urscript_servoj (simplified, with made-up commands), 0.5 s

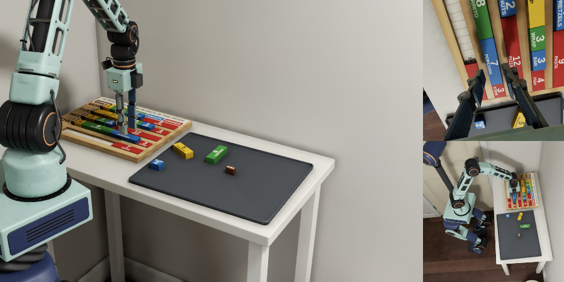R joints -28 28 -4 108 3 44 97, 450 198 70, 0 0 -100, 96 27 -1, 35. Torso joints 303. Base. Camera -548 -1069 845, 65 60 -46, 69 -73 1
servoj([-0.4948, 0.4894, -0.0667, 1.8908, 0.0460, 0.7677, 1.6997])
rq_move(190)
set_torso([0.303])
set_base([0.000, 0.000, 0.0000])

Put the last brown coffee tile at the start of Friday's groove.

servoj([-0.1993, 0.4618, 0.0102, 1.9136, -0.0014, 0.7730, 1.0568])
